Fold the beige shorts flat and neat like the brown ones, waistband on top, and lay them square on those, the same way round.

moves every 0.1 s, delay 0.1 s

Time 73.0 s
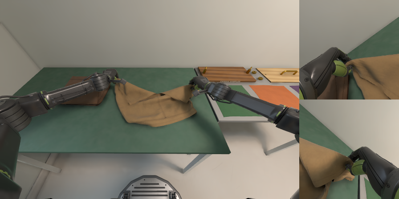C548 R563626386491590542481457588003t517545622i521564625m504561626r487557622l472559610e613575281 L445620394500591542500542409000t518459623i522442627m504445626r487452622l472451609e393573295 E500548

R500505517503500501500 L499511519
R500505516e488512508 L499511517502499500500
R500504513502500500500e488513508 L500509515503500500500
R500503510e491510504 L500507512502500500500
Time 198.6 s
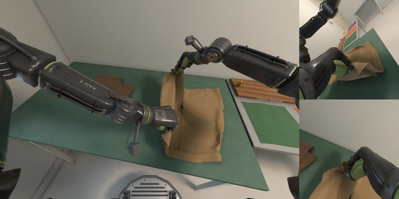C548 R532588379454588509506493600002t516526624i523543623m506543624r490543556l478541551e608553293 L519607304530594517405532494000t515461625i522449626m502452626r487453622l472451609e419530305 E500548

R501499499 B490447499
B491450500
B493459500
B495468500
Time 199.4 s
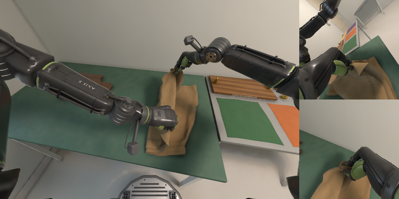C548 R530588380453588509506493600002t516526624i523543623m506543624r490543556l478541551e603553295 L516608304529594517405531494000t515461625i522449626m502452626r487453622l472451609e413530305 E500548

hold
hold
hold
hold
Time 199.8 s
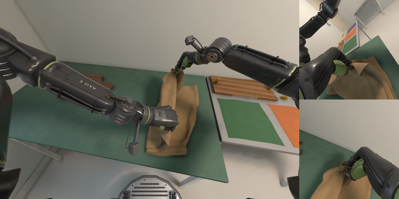C548 R532588380454588509506493600002t516526624i523543623m506543624r490543556l478541551e605554294 L518608304530594517405531495000t515461625i522449626m502452626r487453622l472451609e416530305 E500548

hold
hold
hold
Le497507501
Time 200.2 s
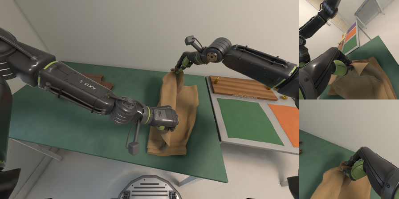C548 R532588380453588509506493600002t516526624i523543623m506543624r490543556l478541551e605554294 L518608304530594517405531494000t515461625i522449626m502452626r487453622l472451609e416530305 E500548

Le492514502
Le489518502
Le490520501
Le489522501
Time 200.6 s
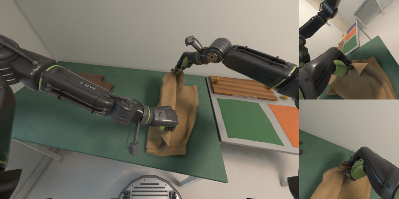C548 R532588380453588509506493600002t516526624i523543623m506543624r490543556l478541551e605554294 L518608304530594517405531495000t515461625i522449626m502452626r487453622l472451609e413535306 E500548

Le489523501
L499499499e490524500
Le491527499
Le492531498
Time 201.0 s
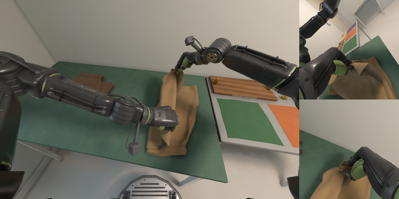C548 R532588380453588509506493600002t516526624i523543623m506543624r490543556l478541551e605554294 L518608304530594517405531495000t515461625i522449626m502452626r487453622l472451609e409545306 E500548

Le493531498
Le494531497
L499499499e495535495
Le497536494
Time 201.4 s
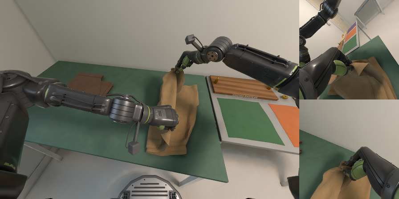C548 R532587380453588509506493600002t516526624i523543623m506543624r490543556l478541551e605553294 L518607304530594517405531495000t515461625i522449626m502452626r487453622l472451609e405558305 E500548

Le499536493
Le501540491
Le504539490
R500498499 L500500498500500501500e505531492
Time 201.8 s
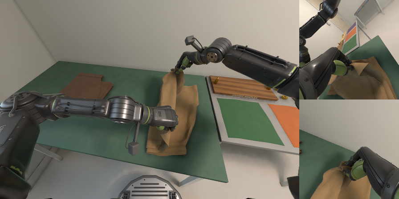C548 R532588380453588509506493600002t516526624i523543623m506543624r490543556l478541551e605554294 L518607304530594517405531494000t515461625i522449626m502452626r487453622l472451609e405575302 E500548

R503500499500500501500 Le506516496
R505501498501500502500 L502500499501500502500
R505502498501500503500 L502500499501500502500
R504502498500500503500 L502500498500500502500
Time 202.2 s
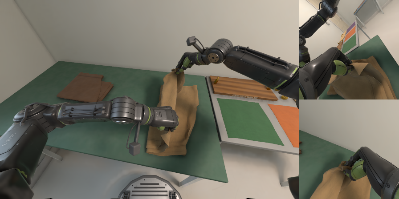C548 R533589380452587509506493600002t516526624i523543623m506543624r490543556l478541551e606554293 L518608304528594517405529495000t515461625i522449626m502452626r487453622l472451609e407583300 E500548

R504502498500500502500 L502500498500500502500
R505501498501500502500 L502500499501500502500
R504501498501500502500 L501501499501500502500
R504501498501500502500 L501501499500500502500
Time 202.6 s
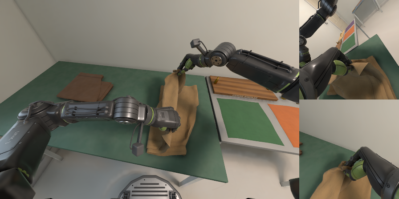C548 R535590379449585510507493599002t516526624i523543623m506543624r490543556l478541551e608556291 L519609304525595518404527495000t515461625i522449626m502452626r487453622l472451609e409582302 E500548

R504501498500500502500 L501500498500500502500
R505502498500500502500 L502500498501500502500
R505502498501500503500 L502501498501500502500
R504501498501500503500 L501501499500500502500
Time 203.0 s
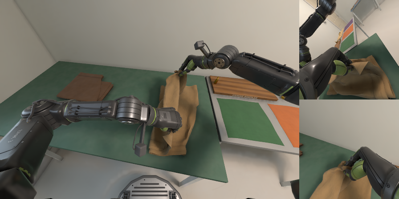C548 R537591379446584510507492599002t515526624i523543623m506543624r490543556l478541551e610557289 L520609304522596518403523495000t515461625i522449626m502452626r487453622l472451609e411582303 E500548

R504501499500500502500 L501500499500500502500
R504502499500500502500 L501500498
R504502498501500502500 L501501498501500502500
R504502498501500502500 L501501499
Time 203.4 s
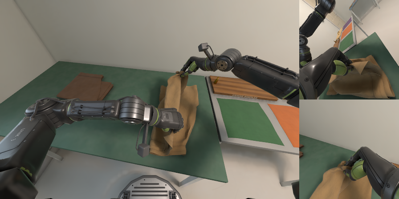C548 R539593379443581511507492599002t515526624i523543623m506543624r490543556l478541551e611559287 L521610304520596519402521495000t515461625i522449626m502452626r487453622l472451609e413582304 E500548

R504502498501500502500 L502500499500500502500
R504502499500500503500 L502501498500500502500
R503502498500499503500 L501501498501500502500
R503502498501500502500 L501501499501499502500
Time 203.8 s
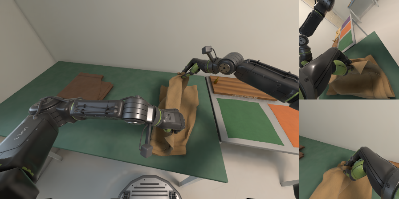C548 R541594378439579511508491599002t515526624i523543623m506543624r490543556l478541551e613560285 L522611303516597519402518495000t515461625i522449626m502452626r487453622l472451609e416581305 E500548

R504502498501500502500 L501501499500500502500
R504502498501500503500 L501501498500500502500
R504502499 L501501498501500502500
R503503499500500502500 L501501499501500502500
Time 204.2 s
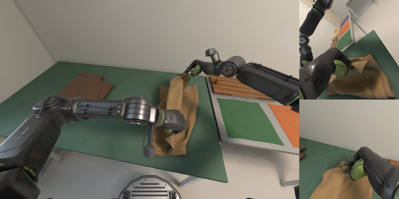C548 R543596378436576512508490599002t516526624i523543623m506543624r490543556l478541551e614562283 L522612303513597520401514495000t515461625i522449626m502452626r487453622l472451609e418581306 E500548

R504503498500500503500 L501500499500500502500
R504503498501500503500 L502500499500500502500
R504502499501500502500 L502501498500500502500
R504502498500500502500 L501502498501500502500
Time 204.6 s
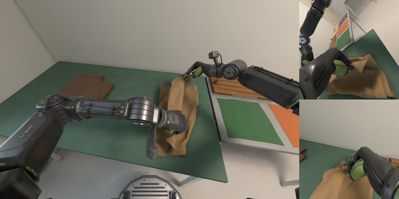C548 R545597378433573513508490599002t516526624i523543623m506543624r490543556l478541551e615563282 L523613303510597520401511495000t515461625i522449626m502452626r487453622l472451609e420580307 E500548

R503502498501500502500 L501501499501500502500
R503502499501500502500 L501501499500500502500
R503503499500500503500 L501501498500500502500
R503503499500500503500 L501501498501500502500
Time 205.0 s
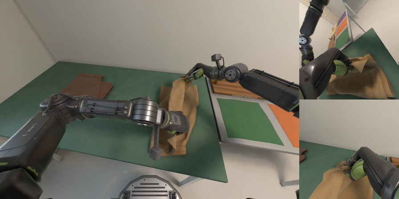C548 R547599378431571513508490599002t516526624i523543623m506543624r490543556l478541551e616565280 L524614303507598521400508496000t515461625i522449626m502452626r487453622l472451609e423580308 E500548

R504503498501500502500 L502501499501500502500
R504503498501500502500 L502501499500500502500
R503503498501500503500 L501501499500500503500
R503502499501500503500 L501501499
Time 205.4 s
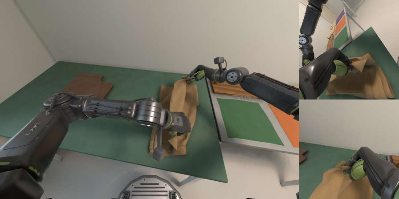C548 R549601377428568514509490599002t516526624i523543623m506543624r490543556l478541551e617567279 L525615303504598521400505496000t515461625i522449626m502452626r487453622l472451609e425579309 E500548

R503503499500500502500 L501501498501500502500
R503503499500500502500 L501502498501500502500
R502503498501500503500 L501502499500500502500
R503503498501500503500 L501501499500500502500
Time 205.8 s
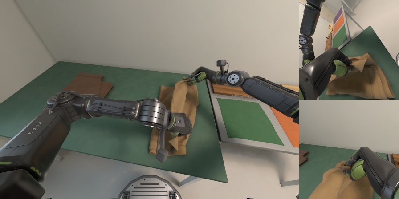C548 R550603377425565514509490599002t516526624i523543623m506543624r490543556l478541551e617569278 L526616303500597522400501496000t515461625i522449626m502452626r487453622l472451609e428579310 E500548

R503504498500500502500 L501501498501500503500
R503503499501500502500 L501502498
R503503499501500503500 L501502499500500502500
R502503499501500503500 L501501499500500503500
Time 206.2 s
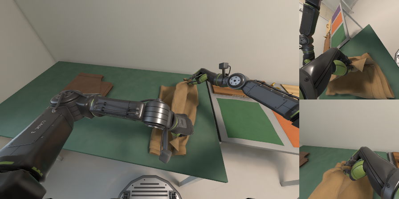C548 R552605377423562514510489599002t516526624i523543623m506543624r490543556l478541551e617571276 L526617302497597523400498496000t515461625i522449626m502452626r487453622l472451609e430578310 E500548

R502503499501500503500 L502501499501500503500
R502503499500500503500 L502501499501500502500
R502503499500500503500 L501502499501500502500
R502504498501500502500 L501502499500500502500
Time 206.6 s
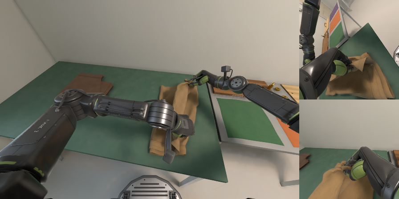C548 R553607377420558515510489599002t516526624i523543623m506543624r490543556l478541551e617575275 L527618303493597523400494496000t515461625i522449626m502452626r487453622l472451609e433577311 E500548

R502504498501500502500 L501502499500500502500
R503503499501500503500 L501501498501500503500
R502504499500500503500 L501501498
R502504499500500503500 L501502499500499502500
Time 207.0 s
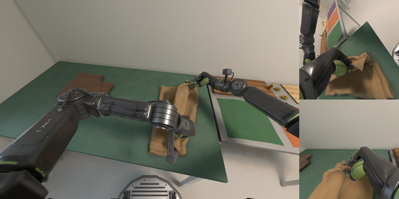C548 R555609377417554515511488599002t516526624i523543623m506543624r490543556l478541551e617579274 L528619302489596524401490496000t515461625i522449626m502452626r487453622l472451609e436577311 E500548

R502503499501500503500e498507499 L501502499500499503500
R502504499501500503500e498506499 L501502499501500503500
R502504499501500503500 L501502499501500502500
R502504499501500503500 L501502499500500502500
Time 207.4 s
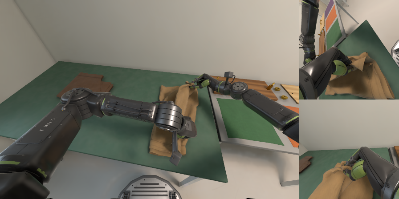C548 R556611377415550516511488599002t516526624i523543623m506543624r490543556l478541551e616582273 L529621302485596524401486495000t515461625i522449626m502452626r487453622l472451609e439576311 E500548

R502503499 L501502499500500502500
R502503499500500502500 L501502499501500502500
R502504499500500503500 L501502499501500502500
R502504499501500503500 L501501499501500503500
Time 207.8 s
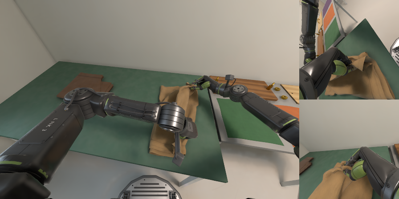C548 R557613377413547516511488599002t516526624i523543623m506543624r490543556l478541551e615585272 L529622302482595525402483495000t515461625i522449626m502452626r487453622l472451609e441576312 E500548

R501504499501500503500 L501501499
R501504499501500503500 L501502499500500502500
R502504499500500503500 L500502499500500502500
R502504499500500503500 L500502499501500503500
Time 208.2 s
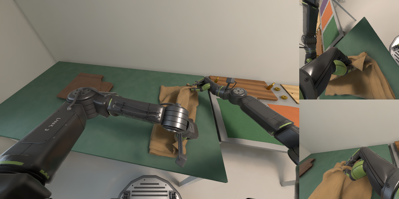C548 R558615377411542516512487598002t516526624i523543623m506543624r490543556l478541551e613589272 L530623302479594526402479495000t515461625i522449626m502452626r487453622l472451609e443576312 E500548

R501504499501500502500 L501502499
R501505499501500502500 L501502499500500502500
R502504499501500503500 L501502499500500502500
R501504499500500503500 L501502499501500502500
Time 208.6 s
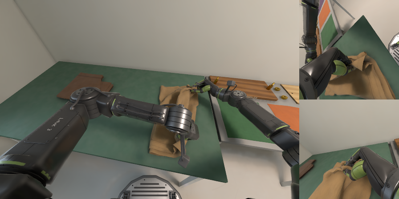C548 R559618377409539517513487598002t516526624i523543623m506543624r490543556l478541551e611593271 L530625303475593526403476495000t515461625i522449626m502452626r487453622l472451609e446576312 E500548

R501504499500500502500 L501502499501500503500
R501504499501500502500 L500501499
R501504499501500503500 L500501499501500502500
R501504499501500503500 L501502499501500502500
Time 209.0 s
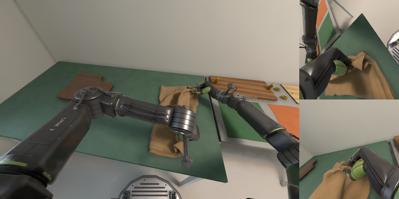C548 R560620377408535517513487598002t516526624i523543623m506543624r490543556l478541551e609596271 L531626303472592527404472495000t515461625i522449626m502452626r487453622l472451609e448575311 E500548

R501504499501500503500e493511500 L501503499500500502500e507506498
R500504499e493510499 L500502499500500502500e505507498
hold
hold
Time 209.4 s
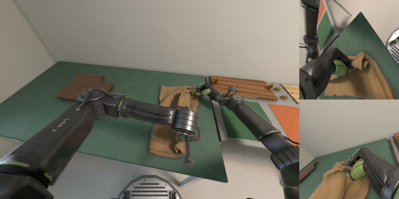C548 R561622377406531517514487598002t516526624i523543623m506543624r490543556l478541551e607599271 L531627303469591527405469495000t515461625i522449626m502452626r487453622l472451609e450576311 E500548

hold
hold
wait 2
R499497500
hold
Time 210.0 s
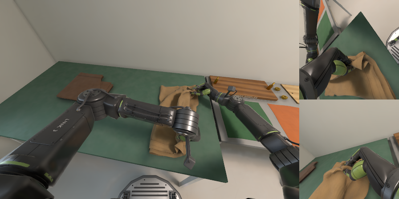C548 R561622377406531517514487598002t516526624i523543623m506543624r490543556l478541551e607600271 L532627303469591527405469495000t515461625i522449626m502452626r487453622l472451609e451577311 E500548

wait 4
L500500498
L500501498500500499500
L501502497
L501503497500500499500
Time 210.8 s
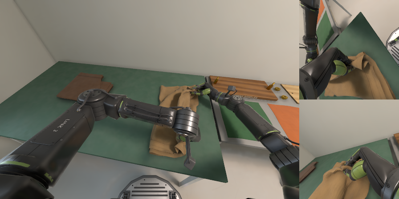C548 R561622377406531517514486598002t516526624i523543623m506543624r490543556l478541551e607599271 L532627302469591527405470495000t515461625i522449626m502452626r487453622l472451609e451577311 E500548

L501504497500500498500
L501504497
L501504497500500499500
L501503497500500498500
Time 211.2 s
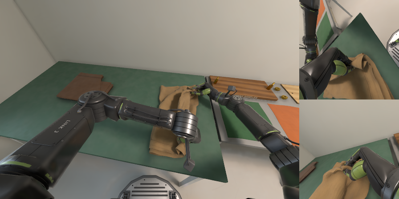C548 R561622377406531517513486598002t516526624i523543623m506543624r490543556l478541551e607599271 L533629301471592527404471495000t515461625i522449626m502452626r487453622l472451609e451579310 E500548

L501503497
L501503497
L501502498500500499500
hold
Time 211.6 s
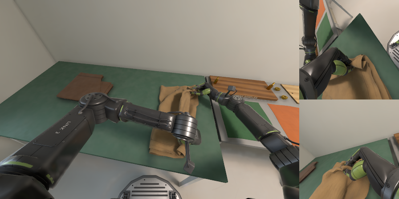C548 R561622377406531517513486598002t516526624i523543623m506543624r490543556l478541551e607599271 L534631301473592527404473495000t515461625i522449626m502452626r487453622l472451609e451580310 E500548

hold
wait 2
Lt504470486i497517493m503506496r500498500l500498500
Lt502489494i499501498m501494499r499491501l498491501
Lt500511499i500483500m500482500r499477500l499479501
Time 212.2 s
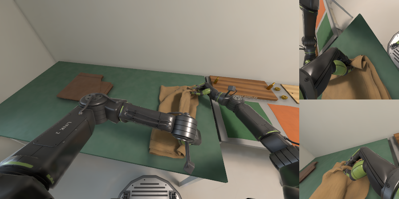C548 R561622377406531517513486598002t516526624i523543623m506543624r490543556l478541551e607599271 L534632300474593527404474495000t515461625i522449626m503452626r487452622l472451609e451581310 E500548

Lt500521500i499479500m500480500r499477500l501477500
Lt500524501i498483499m501486499r501484499l502484499
R499499499 L499499499t500512500i499490499m501490499r501493499l502492499
Lt500503500
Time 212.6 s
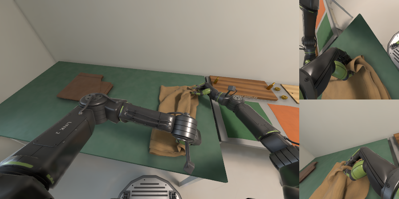C548 R561622377406531517514486598002t516526624i523543623m506543624r490543556l478541551e607599271 L534632300473593527404474495032t515478624i521430626m504431625r487428622l472427610e451581310 E500548

Ll500498500
hold
Lm500500501
hold
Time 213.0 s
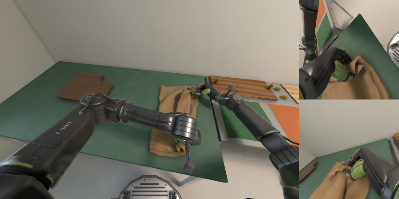C548 R561622377406531517514486598002t516526624i523543623m506543624r490543556l478541551e607600271 L534632300473593527404474495040t515481624i521426625m504426626r487426621l472423610e451581310 E500548

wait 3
L499499499499500499500
L500498499498500496500
L500498499497500495500
L500499499496501495500
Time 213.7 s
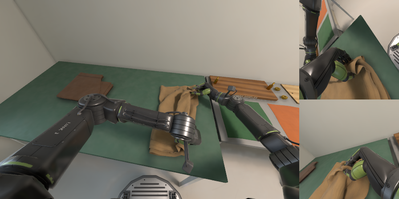C548 R561622377406531517514486598002t516526624i523543623m506543624r490543556l478541551e606600271 L534631300477594525403477495040t515481624i521425625m504426626r487426621l472423609e449581310 E500548

L500499498496501496500
L500499498495501496500
L500498498495502496500
L499499498495502496500
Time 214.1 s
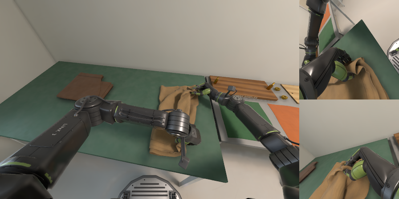C548 R561622377406531517514486598002t516526624i523543623m506543624r490543556l478541551e607600271 L535631300483597519401483499040t515481624i521425625m504426626r487426621l472423610e446583309 E500548

L499499498495501496500
L500499498496501496500
L500499498496501496500
L499499498495502495500
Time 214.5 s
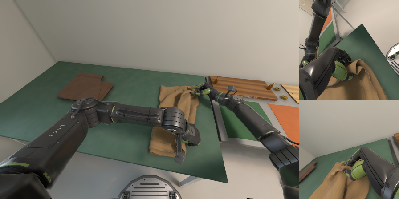C548 R561622377406531517514486598002t516526624i523543623m506543624r490543556l478541551e607600271 L535631299489599512401489502040t515481624i521425625m504426626r487426621l472423609e442585308 E500548

L499499498495502495500
L500499498495501496500
L500499498495501496500
L501499497495502496500
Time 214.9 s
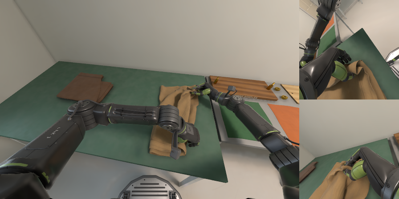C548 R561622377406531517514486598002t516526624i523543623m506543624r490543556l478541551e607600271 L536631298496600505400496504040t515481624i521425625m504426626r487426621l472423609e439588307 E500548

L501499497496502496500
L500499497498501495500
L500500498499500494500
L501500497500501493500
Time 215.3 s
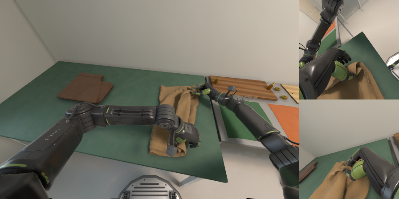C548 R561622377406531517514486598002t516526624i523543623m506543624r490543556l478541551e607600271 L537631297503600500400503507040t515481624i521425625m504426626r487426621l472423609e436590306 E500548

L502499496500501493500
L502499497499501494500
L502500497499501494500
L502500497500500493500
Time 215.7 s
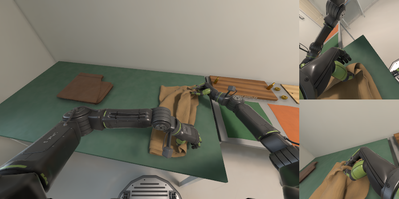C548 R561622377406531517514486598002t516526624i523543623m506543624r490543556l478541551e607600271 L538631296513599498401513508040t515481624i521425625m504426626r487426621l472423609e433593304 E500548

L503500496500500493500
L504500496500501494500
L505500496499501494500
L505500496499501494500
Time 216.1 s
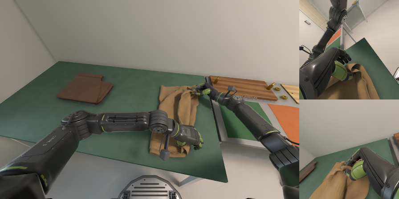C548 R561622377406531517514486598002t516526624i523543623m506543624r490543556l478541551e607600271 L541632295523597498403523509040t515481624i521425625m504426626r487426621l472423609e431597302 E500548

L505500497500501493500
L506500497500500493500
L509500496499500494500
L512499496499500494500
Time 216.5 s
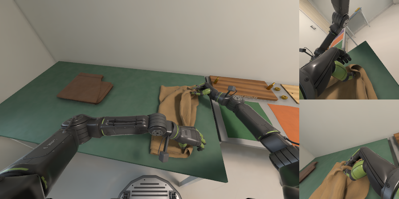C548 R561622377406531517514486598002t516526624i523543623m506543624r490543556l478541551e607600271 L544632293532595497406532509040t515481624i521425625m504426626r487426621l472423609e430600299 E500548

L514499496500500493500t500499500
L516499495500500493500
L512500496499500495500
L505499497
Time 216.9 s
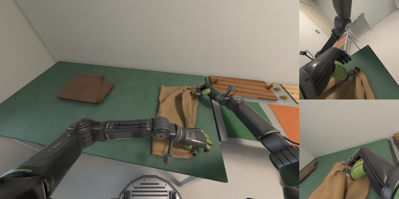C548 R561622377406531517514486598002t516526624i523543623m506543624r490543556l478541551e607600271 L551632292541591496409541509040t515481624i521425625m504426626r487426621l472423609e434604297 E500548

hold
L499499499
hold
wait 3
L499493500
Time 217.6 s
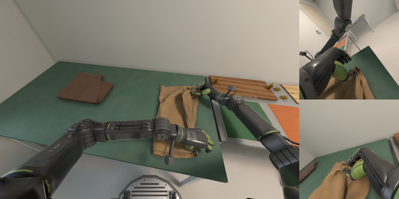C548 R561622377406531517514486598002t516526624i523543623m506543624r490543556l478541551e607600271 L552632292542591495410542509040t515480624i521425625m504426626r487426621l472423609e434605297 E500548

L499487500
L498480501501500499500
L497476502501499499500
L495477505
